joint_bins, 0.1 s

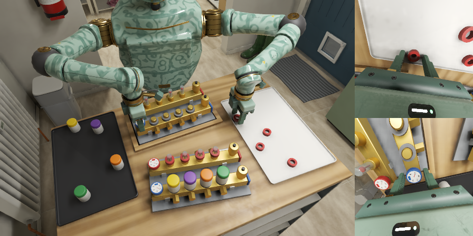R joints 120 28 -98 102 -110 105 -64, 501 -100 80, 0 0 -100, 97 23 0, 48. L joints 126 59 -116 116 126 -95 3, 472 283 22, 0 0 -100, 98 19 0, 46. Torso joints 216. Base. Camera 1056 15 767, -63 3 -78, 10 99 -4

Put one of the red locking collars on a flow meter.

128 128 128 128 128 128 128 111 128 128 128 128 128 128 128 108 128 128 128 128
